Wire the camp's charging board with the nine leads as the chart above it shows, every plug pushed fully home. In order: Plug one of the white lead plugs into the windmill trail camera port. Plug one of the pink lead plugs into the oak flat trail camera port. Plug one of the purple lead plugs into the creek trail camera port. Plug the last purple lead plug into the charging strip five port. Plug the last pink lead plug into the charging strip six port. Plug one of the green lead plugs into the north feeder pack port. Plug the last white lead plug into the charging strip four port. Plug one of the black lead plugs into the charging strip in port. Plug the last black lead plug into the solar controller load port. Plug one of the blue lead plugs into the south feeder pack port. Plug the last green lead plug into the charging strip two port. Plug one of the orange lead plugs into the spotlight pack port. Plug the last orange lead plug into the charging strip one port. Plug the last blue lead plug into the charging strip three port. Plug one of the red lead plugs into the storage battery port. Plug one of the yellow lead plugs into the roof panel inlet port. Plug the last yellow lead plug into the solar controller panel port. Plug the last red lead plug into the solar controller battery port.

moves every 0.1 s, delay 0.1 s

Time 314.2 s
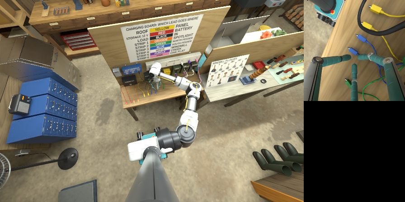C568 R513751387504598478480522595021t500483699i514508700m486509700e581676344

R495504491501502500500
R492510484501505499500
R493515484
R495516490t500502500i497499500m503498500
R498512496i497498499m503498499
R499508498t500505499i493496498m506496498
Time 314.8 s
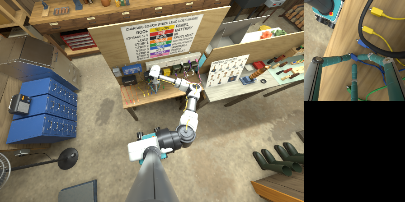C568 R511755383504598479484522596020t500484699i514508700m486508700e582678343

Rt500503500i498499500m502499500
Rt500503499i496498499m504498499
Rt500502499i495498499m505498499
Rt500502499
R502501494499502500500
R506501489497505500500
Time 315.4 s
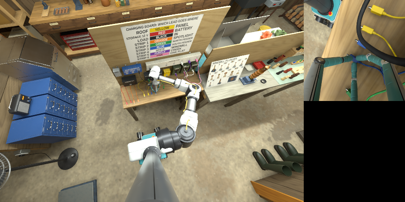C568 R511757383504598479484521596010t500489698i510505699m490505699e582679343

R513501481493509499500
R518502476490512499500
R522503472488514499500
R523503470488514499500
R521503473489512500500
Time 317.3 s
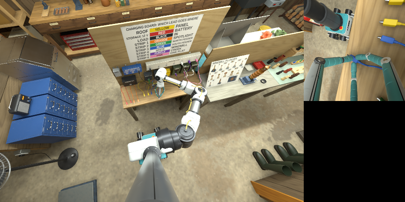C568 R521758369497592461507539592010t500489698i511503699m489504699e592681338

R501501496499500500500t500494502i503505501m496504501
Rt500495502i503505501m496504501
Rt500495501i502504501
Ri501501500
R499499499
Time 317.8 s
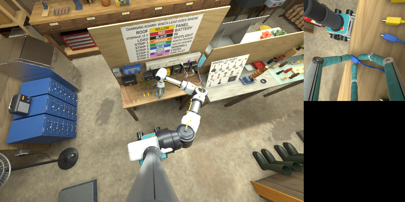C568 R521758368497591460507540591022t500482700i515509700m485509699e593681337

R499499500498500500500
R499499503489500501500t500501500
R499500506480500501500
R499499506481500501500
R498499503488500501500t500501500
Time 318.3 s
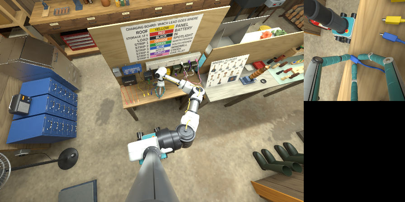C568 R521758369496584446507554584022t500482700i515508699m485509699e585682340

hold
hold
hold
hold
R498500499501493500500t500501500i499500500m501500500
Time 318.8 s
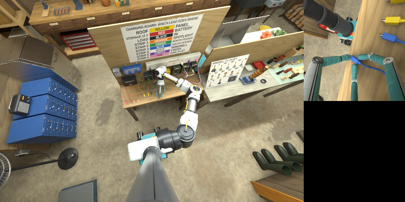C568 R521758369495581442507558581022t500483700i515508700m485509699e583683341

R497501498502486500500e488495507
R496501499502487500500
R497501499t500503500i498499500m502499500e492490507
Rt500503499i497498499m503499499
Rt500509497i490494496m511495496
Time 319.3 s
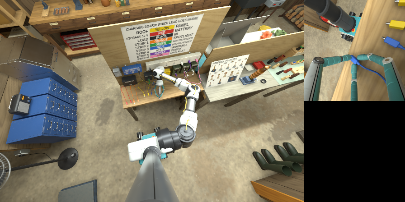C568 R521759369503583444496557582016t500486699i513507699m487507699e580680343

R500500498500499500500t500515494i481490492m519490492
Rt500518493i477488490m523487490
Rm522489491
R500500499500501500500t500513496m522490491
R501500498499505500500i477490490m523491490
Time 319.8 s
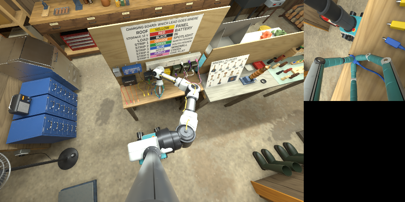C568 R521759369503582443495557582007t500492696i510504698m490504698e580680344

R502501498499511500500t500511497
R504501496497518500500
R505501495496524500500t500510497i476491490
R505501495496524500500
R504501495497521500500
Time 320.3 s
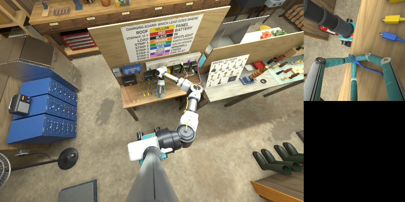C568 R522758368490580441514560579006t500493696i510504698m490504698e586680341

R502501496498514500500t500508498i476493491m523492491
hold
R500499498t500507498i478494491m522493491
R499497498i475493490m523492490
R499493498t500508497i474493488m525491489
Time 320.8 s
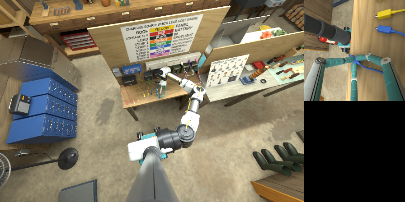C568 R522758368482579441523562575006t500494696i510504698m490505698e589681339

R499490498
R499489498t500507498i473493488
R499490498m526492488
R499491499i473494489
R499492499i474494489m526492489
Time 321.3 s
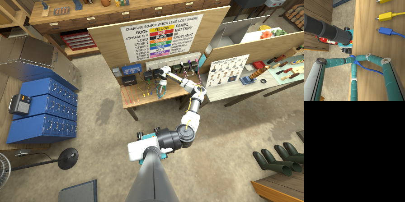C568 R522755367482579441523562575005t500495696i510505698m490505698e590679339

Rt500505498m526493489
R500496499i474494489
Rt500504499
hold
Ri473495489
Rt500503499
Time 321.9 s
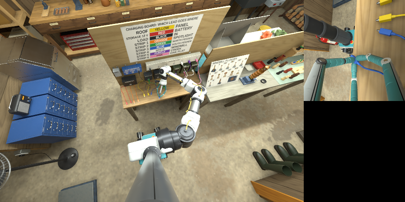C568 R522754367482579441523562575005t500495696i510505698m490505698e591679339

hold
Rm527494489
R499498499501499501500
R499495500503496504500t500502500
R499491502507490508500i473495488
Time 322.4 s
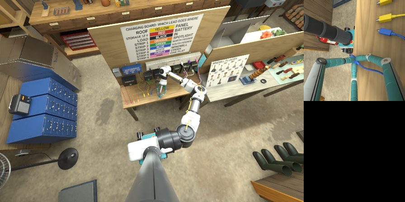C568 R522754367482579441522561576005t500495696i510505698m490505698e591679339

R499483506513481515500
R498477510520471521500i472496488e517489493
R498471514527461526500m527495488
R499469516532452528500t500501500
R498470518536446527500m528495488
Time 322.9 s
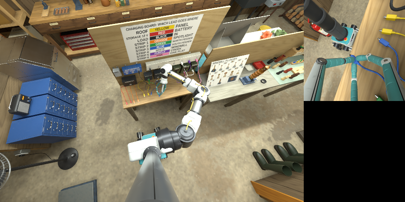C568 R521748371480585452488547588006t500495697i509505698m490505698e596676336

R498474520538442524500
R498481520539440519500
R498487520540439514500e521494485
R498492520541439509500
R498496520541438505500
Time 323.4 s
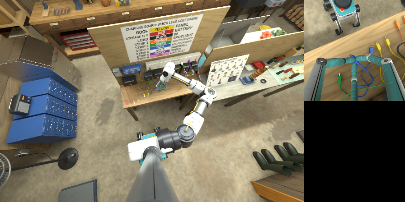C568 R521740383477596486414486550006t500495697i509505698m490505698e606673330

R498499520541438499500
R498500520541438494500
R498501520542439489500i473495488
R498502520541440484500
R499502520541441479500
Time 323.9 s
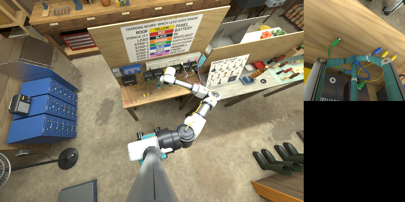C568 R520740394477595522410488459006t500495697i509505698m490505698e612674324

R498503520540443475500
R498503519540445470500e509502490
R498504518539448467500e507504491
R499504516535454466500
R498504513531461468500
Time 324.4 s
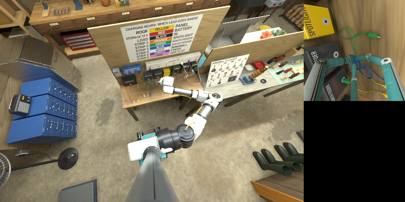C568 R521741405481581555470549418006t500495697i510505698m490506698e614676321

R499503510524471474500
R498502506517480481500
R499500504510488488500
hold
hold
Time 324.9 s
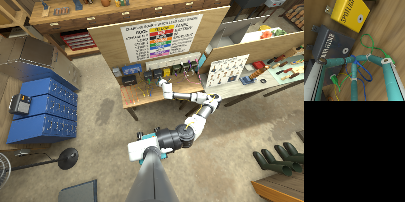C568 R521742410482570569514571431006t500495697i510505698m490506698e614678321

hold
hold
R499497503500500498500
R498495507500501497500
R497495510500501497500
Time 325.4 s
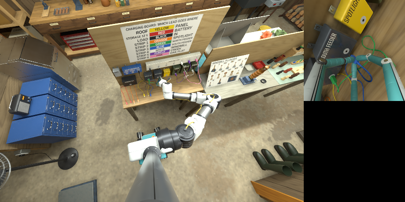C568 R521742411483569570517572433006t500495697i510505698m490506698e614678321

R497496511
R497499508
R497501505
R496502503
R497502503
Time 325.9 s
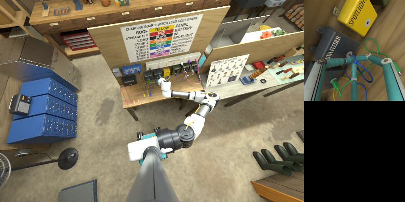C568 R520741415485570570518572433006t500495697i510505698m490506698e611678324

R498501503
R498499503
R499498503
R499498504
R499498505
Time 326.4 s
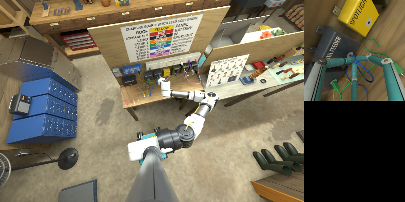C568 R519742416485570570518572433006t500495697i510506698m490506698e610678325

R499497505
Ri472494488
hold
R498498503
hold
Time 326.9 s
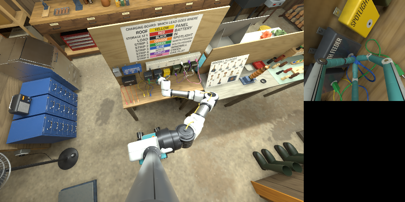C568 R519742417485570570518571432007t500496697i510506698m491508698e610678325

hold
Rt500508497i458486478m540483478
R497498503t500512495i454484474m544480474
R496498503i453484473
R496498503i455485475m542482477
R496498504t500510496i456487476m541483477
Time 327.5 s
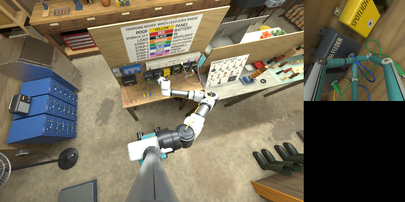C568 R519741418485570570518571432005t500497696i510506698m491507698e609678326

R496498505t500509497
R496498506
R497498507t500508497m542484476
R497499508m543484476
R497499508t500506498
